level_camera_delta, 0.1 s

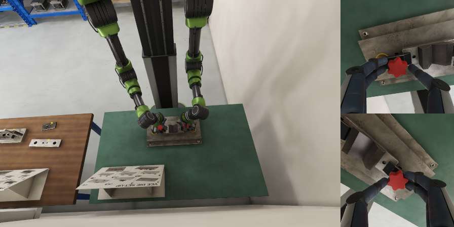R -133 1032 452, 0 100 0, -67 0 -75, 35, tips 0 -28 145, 12 24 145, -12 24 145. L 47 1032 458, 0 100 0, -97 0 25, 46, tips 0 32 145, 12 -29 146, -12 -32 147. Base. Camera 1997, -5 88 47, 100 6 0

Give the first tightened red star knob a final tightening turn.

R500499498500526500484t500511498i500494499m500494499 L500499499500448500504t500501501i500495501m500499500 B500500500
